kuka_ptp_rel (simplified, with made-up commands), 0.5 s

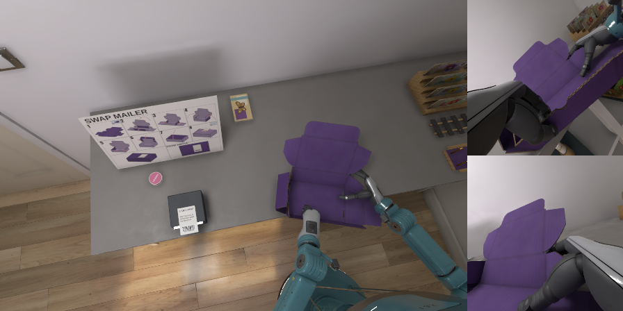R joints 1 11 -15 100 17 -12 54, 517 -111 822, 52 74 -43, 86 -46 23, 87, tips 20 -7 124, 21 95 126, 4 95 125. L joints 12 26 -36 124 5 -56 22, 445 78 844, 30 -16 -94, -84 43 -34, 8, tips 15 -28 124, 21 -50 124, 5 -51 124. Torso joints 298. Base. Camera 386 373 1812, 34 -11 -93, -31 -95 0

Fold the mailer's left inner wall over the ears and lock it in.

R: PTP_REL {A1 -1.74, A2 -11.57, A3 6.58, A4 7.59, A5 -7.98, A6 -18.48, A7 3.63}
R: GRIP(81.4)
R: SET_thumb({thumb_x 2.3, thumb_y 0.3, thumb_z 0.1})
R: SET_index({index_x 0.1, index_y 3.3, index_z -0.6})
R: SET_middle({middle_x 0.0, middle_y 1.9, middle_z 0.0})
L: PTP_REL {A1 -0.07, A2 0.02, A3 0.01, A4 0.07, A5 -0.05, A6 0.01, A7 0.01}
L: GRIP(0.0)
L: SET_thumb({thumb_x 2.1, thumb_y -21.5, thumb_z -7.2})
L: SET_index({index_x -1.6, index_y 16.0, index_z -7.0})
L: SET_middle({middle_x 0.0, middle_y 9.4, middle_z -3.1})
